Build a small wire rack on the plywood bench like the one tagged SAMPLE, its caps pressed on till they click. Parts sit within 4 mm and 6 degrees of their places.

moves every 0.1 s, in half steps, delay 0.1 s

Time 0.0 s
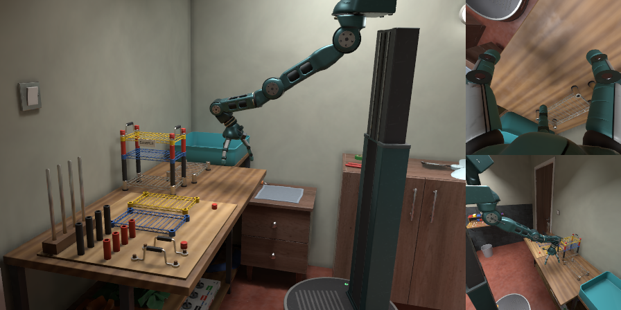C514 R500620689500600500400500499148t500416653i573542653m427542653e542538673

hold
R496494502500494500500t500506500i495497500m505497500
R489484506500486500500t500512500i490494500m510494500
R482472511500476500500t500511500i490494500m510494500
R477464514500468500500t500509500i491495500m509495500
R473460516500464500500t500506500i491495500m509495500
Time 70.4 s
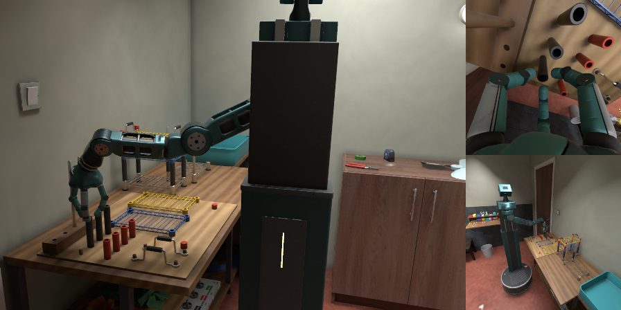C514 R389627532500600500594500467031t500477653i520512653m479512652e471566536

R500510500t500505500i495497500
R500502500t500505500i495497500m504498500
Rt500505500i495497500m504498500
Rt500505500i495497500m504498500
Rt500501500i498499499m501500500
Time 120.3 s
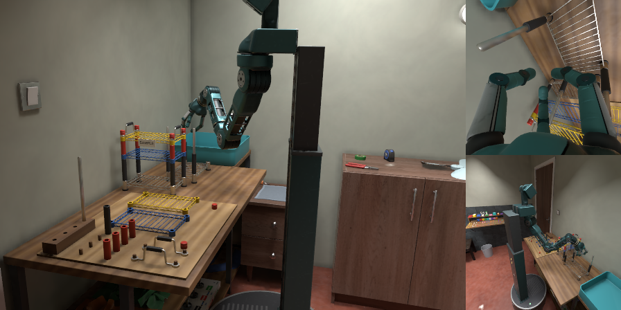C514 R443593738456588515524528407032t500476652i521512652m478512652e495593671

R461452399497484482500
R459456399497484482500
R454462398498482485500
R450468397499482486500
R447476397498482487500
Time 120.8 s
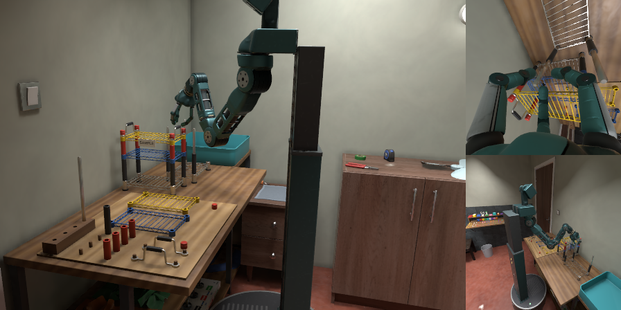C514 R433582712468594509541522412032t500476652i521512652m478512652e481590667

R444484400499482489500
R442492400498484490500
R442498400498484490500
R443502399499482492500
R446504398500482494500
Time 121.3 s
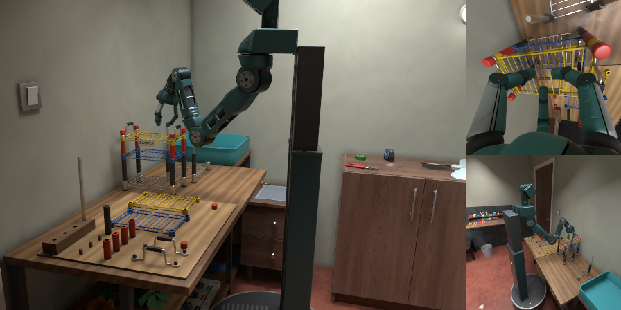C514 R417580683477597504557517420032t500476652i521512652m478512652e465587653

R448504395500482494500
R451504395501480493500
R453504394501478493500
R455502394502478494500
R457500392502480494500
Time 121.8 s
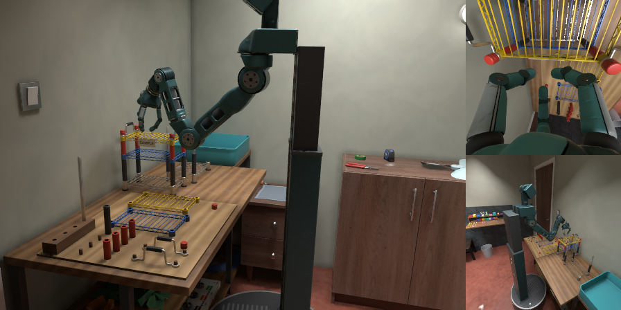C514 R406581658482598502570514430032t500476652i521512652m478512652e458586639

R460496392501478493500
R462496392501476493500
R462496392501476493500
R464494390502476494500
R464492390502476494500
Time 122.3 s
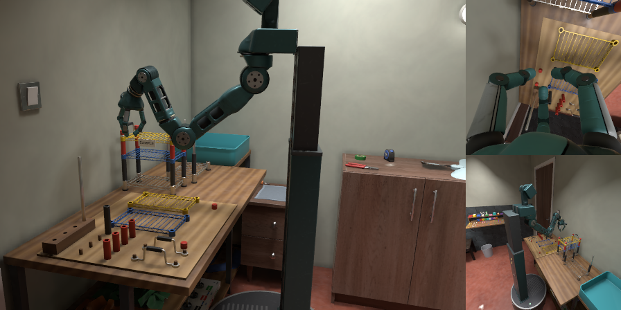C514 R396580629488599501584511447032t500476652i521512652m478512652e452582622

R464492390501476493500
R464494390501476493500
R466496390500476494500
R466496390501476496500
R465494392500478494500
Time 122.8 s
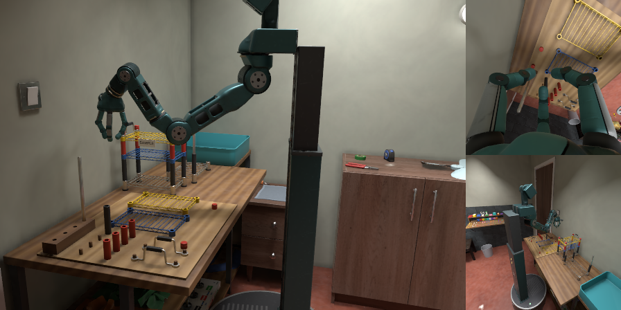C514 R386579597495600501595505468032t500476652i521512652m478512652e448572603

R464496390498478496500
R462500392498478496500
R461506396498480496500
R462508402497480497500
R467510423499484499500
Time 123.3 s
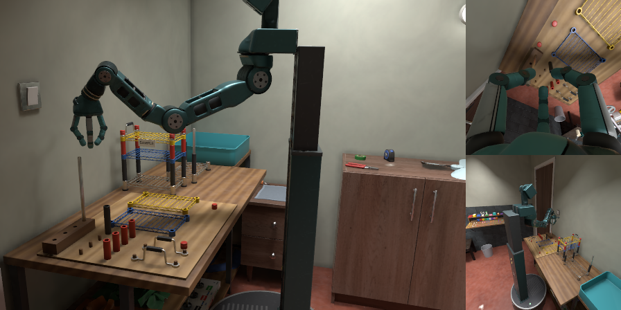C514 R377579569500600500599500487032t500476652i521512652m478512652e445558590

R476510446500490500500
R486508474499496501500
hold
hold
hold
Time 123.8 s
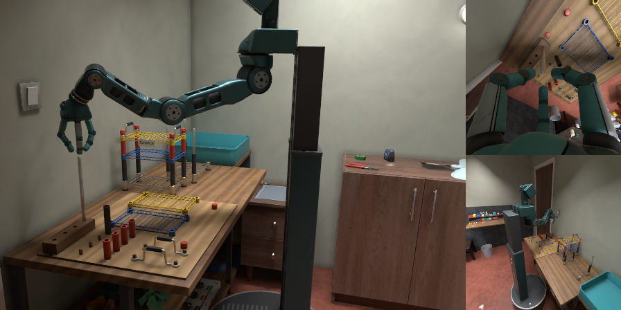C514 R374581562500600500600500492032t500476652i521512652m478512652e444552587

hold
hold
R500522500500498500500t500505500i497498500m504498500
R500542503
R500554503t500505500i497498500m504498500
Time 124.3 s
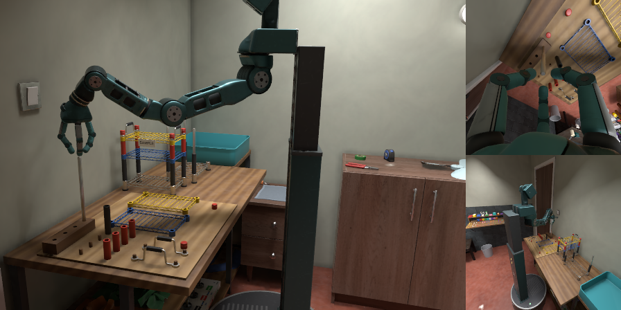C514 R374585562500600500600500493026t500480652i519511652m481511652e445555587

R499548501t500505500i497498500m504498500
R500534500t500505500i497498500m504498500
R500516500t500505500i497498500m504498500
Rt500505500i496498500m504498500
Rt500505500m504498500
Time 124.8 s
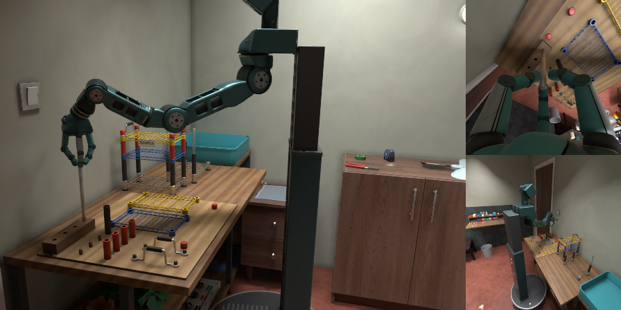C514 R374592562500600500600500493015t500486652i515509652m485508652e446559588

Rt500505500i496498500m504498500
Rt500505500i496498500m504497500
Rt500501499i499499499m502499499
Rt500506496i492495495m509495494
Rt500507496i491495495m510494494
Rt500502499i497498499m503498499
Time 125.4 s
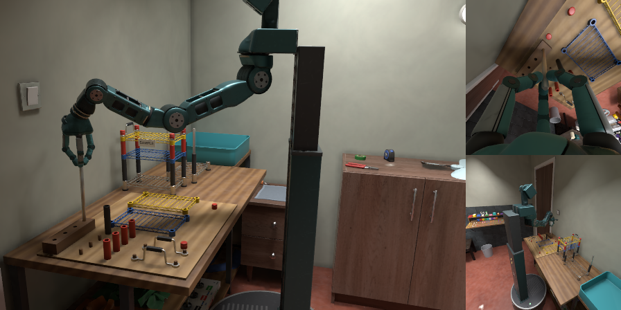C514 R374592562500600500600500493008t500491652i512507652m489507652e446559588

R503500500t500499501i501501501m499501501
Rt500498501i502501501m498501501
R503500500t500498501i502501501m497501501
Rt500497500i503502500m497502500
Rt500493500i505503500m495503500
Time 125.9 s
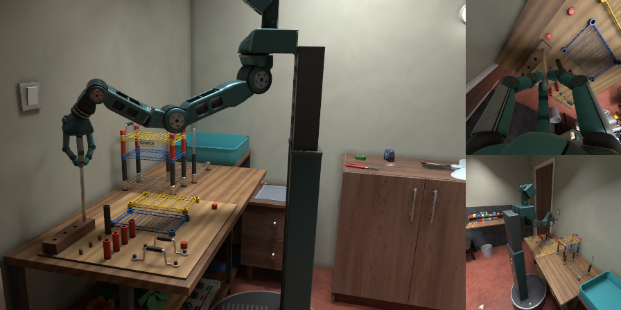C514 R374592562500600500600500493012t500489653i514508653m487508653e447560588

Rt500491499i506503499m495503499
Ri503502500m497502500
Ri500500499m499501500
Rt500505500i496497500m505497500
Rt500505500
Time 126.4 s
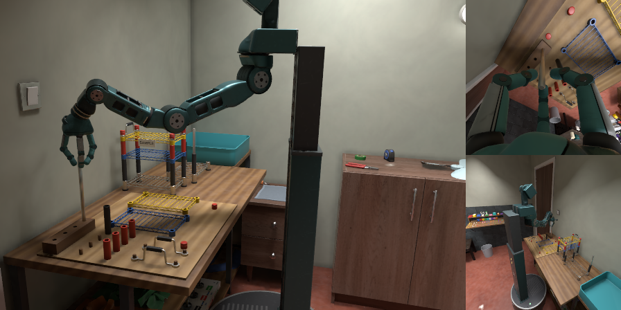C514 R374592562500600500600500493026t500480652i519511653m482510653e447560588

Rt500505500i496498500m505497499
Rt500505500i496497500m505497499
Rt500505500i496497500m505497500
Rt500505500i496498500
Rt500501500i499499500m501500500
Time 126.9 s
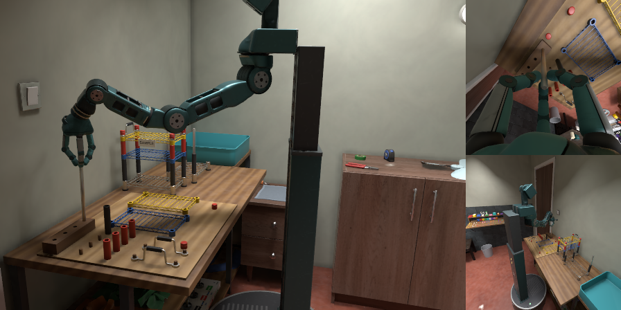C514 R374592562500600500600500493010t500488653i513508653m489506653e447560588

Rt500506497i492495495m507496495
Rt500512493i485491490m515491490
Rt500516490i480488486m520488485
Rt500515491m519489486
Ri481489488m519489487
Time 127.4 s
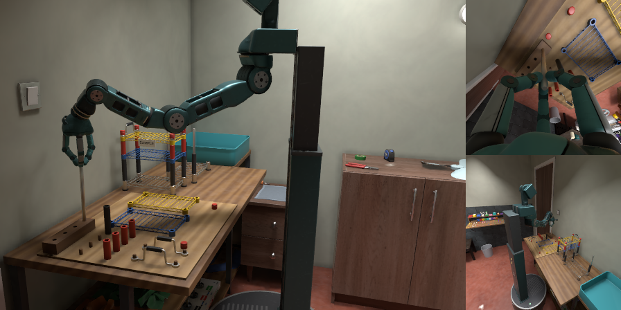C514 R374593562500600500600500493006t500490652i511507652m491505652e447560588

Rt500514492
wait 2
R500476500t500516491i478487485m522488485
R500452500t500518489i476486483m524486483
R500434500i475486482m524486482
R502428504t500519489
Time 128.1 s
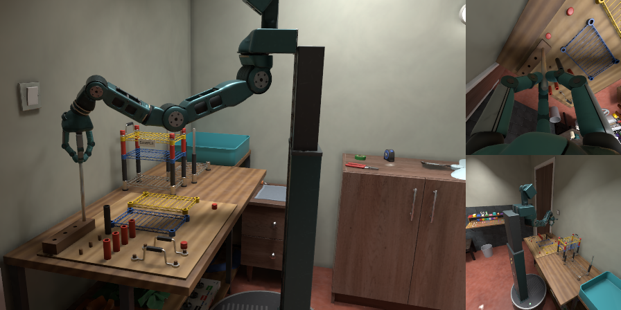C514 R374588562500600500600500492006t500490652i511506652m491505652e446557587

R501420523500504500500
R501418544500508500500
R504424568501514499500
R505430585501518499500
R504440595500520500500
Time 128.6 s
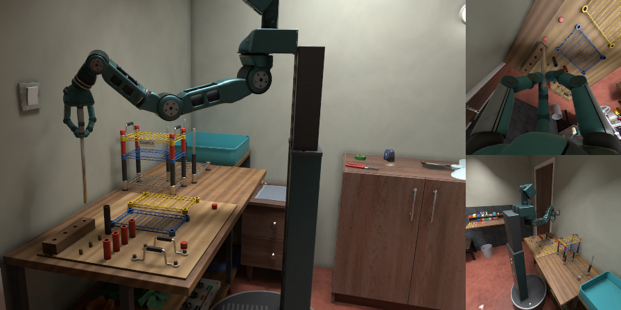C514 R374568570500600500599500487005t500490652i511506652m491505651e442548590

R503444599500520500500
R505450600501520499500
R505450600501522499500
R505452600500522500500
R505452603500522500500
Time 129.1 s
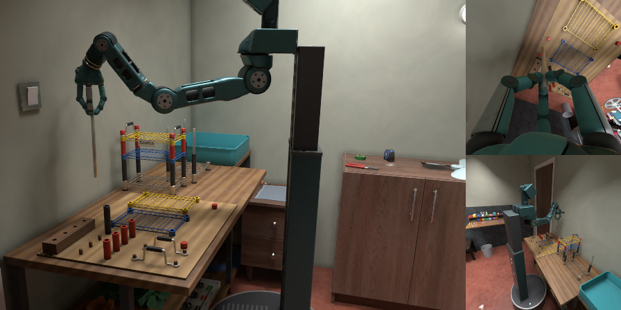C514 R375554596500600500595500469005t500490652i511506652m491505651e436544602

R505454603501522499500
R505454603501522499500
R506454602501522499500
R506454602504522498500
R509454601504522498500
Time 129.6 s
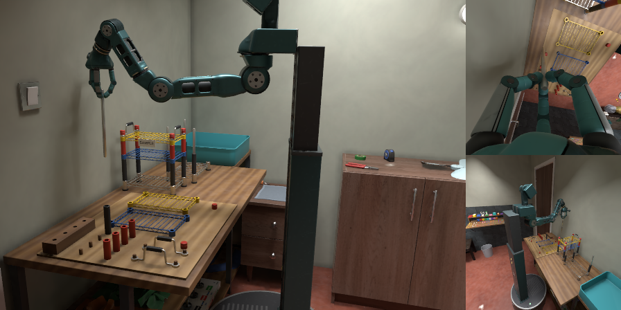C514 R376540625501600500586500449005t500490652i511506652m491505651e432533620

R512454601503524497500
R516456602503524497500
R519456602503524497500
R525460602501522496500
R529464603498522496500
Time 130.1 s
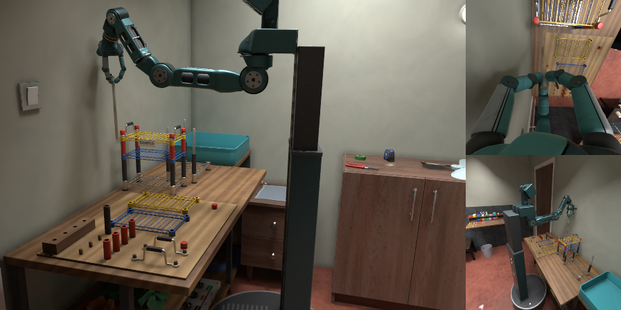C514 R379530650503600502574499433005t500490652i511506652m491505651e432523632

R535472603498520496500
R537478603499520499500
R540486602500522503500
R543494602502522504500
R549502602502522504500
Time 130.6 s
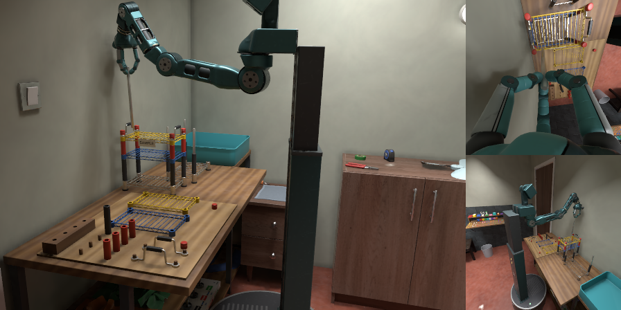C514 R388523677505600500560497420005t500490652i511506652m491505651e437515649

R550506600502522504500
R554512596502522504500
R558518594502522504500
R561530588501520501500i475487482m525487481
R562538584501520501500
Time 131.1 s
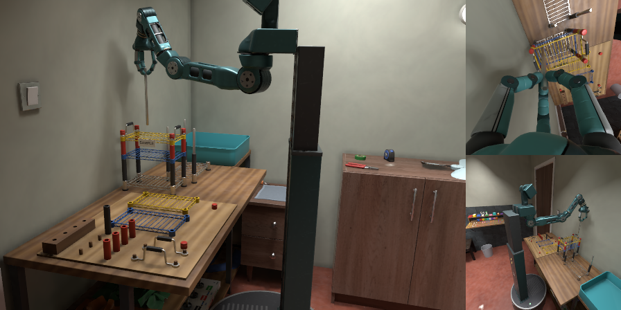C514 R401526703501600500543499410005t500490652i511506652m491505651e444520666

R563548577500520500500i475487482m525487481
R565552571500520500500i475487482m525487481
R569556567500518500500t500518489i475487482m525487482
R573558562500518500500i475487482m525487481
R574560558500518500500i475487482m525487481
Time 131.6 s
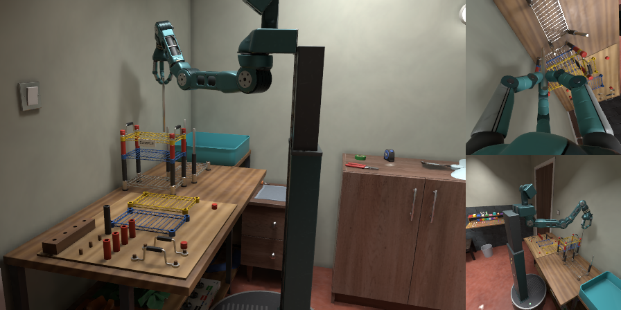C514 R420540725500600500525500403005t500490651i511506652m491505651e456536681

R576560556501520499500i475487483m525487482
R577560555501520499500i475487483m525487482
R575560554500518500500i475487482m525487481
R575560554500518500500i475487482m525487481
R576560556500520500500i475487482m525487481
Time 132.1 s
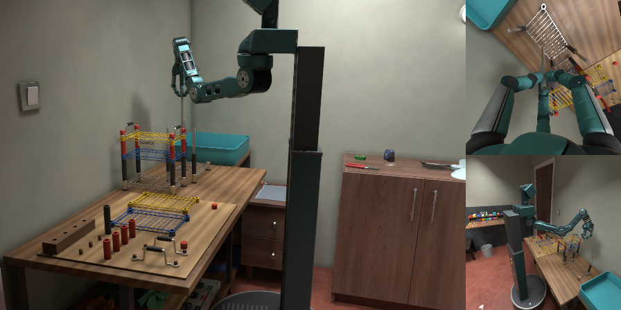C514 R438554738500600500509500400005t500490651i511506652m491505651e466547688

R574562555500520500500i475487483m525487482
R574562555501520499500i475487483m525487482
R571562552501520499500i475487482m525487482
R567558548500518500500i475487482m525487482
R553544539501514501500i475487482m525487481
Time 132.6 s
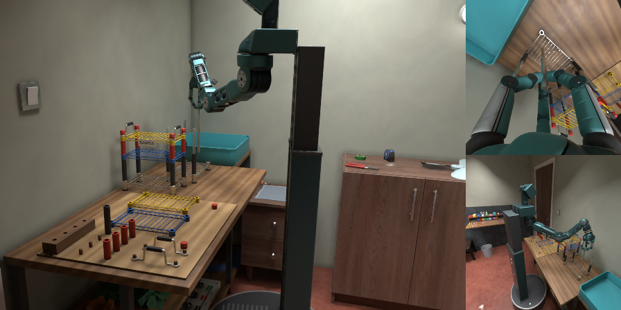C514 R457571753501600500491500400005t500490651i511506652m491505651e479557693

R539530529501510501500i475487482m525487481
R519516514501506499500i475487483m525487482
Ri475487483m525487482
Ri475487482m525487481
Ri474487482m525487482
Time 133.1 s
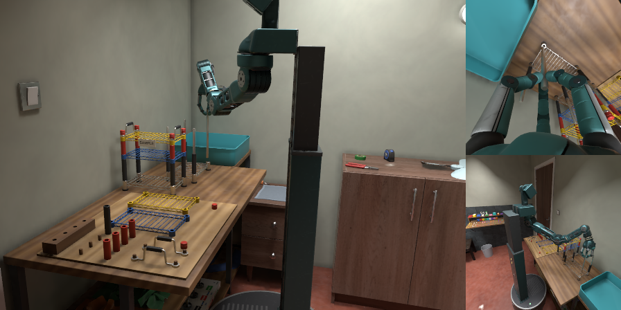C514 R466578760501600500483500401005t500490651i511506652m491505651e485560694

Ri474487482m525487481
Ri474487482m525487481
Ri474487482m525487481
Ri474487483m525487482
R501500499499500501500i474487483m525487482
